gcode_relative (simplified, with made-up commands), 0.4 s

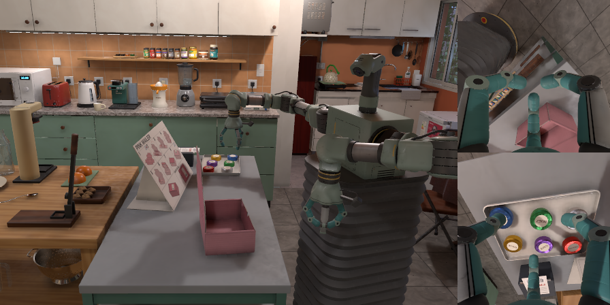R 321 -658 118, 0 1 -100, 81 58 1, 92, tips 0 -54 147, 47 26 147, -47 27 147. L 349 302 151, 0 0 -100, 53 85 0, 23, tips 0 20 133, 17 -10 133, -17 -10 133. Base. Camera 895 1151 693, -28 -91 -31, -96 28 2

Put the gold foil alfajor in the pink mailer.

T1 G91 G1 X-15.3 Y-58.1 Z-16.7 A0.1 B0.1 C-1.4 S92.7
T2 G91 G1 X0.0 Y-0.3 Z0.1 A0.0 B0.0 C0.0 S23.7
